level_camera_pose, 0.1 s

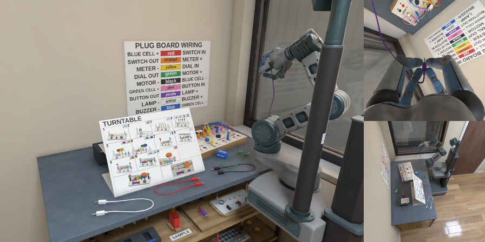R 386 171 1226, -36 53 77, -42 -83 37, 16, tips 0 -18 158, 18 0 158, 0 17 157, -18 0 157. Base. Camera 610, 1 33 94, 100 -2 0
R596543557464553577458417537016t500500500i500500500m500500500r500500500 B500500500

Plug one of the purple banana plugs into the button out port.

R596543557464553577458417537001t500501500m500485492r515500493
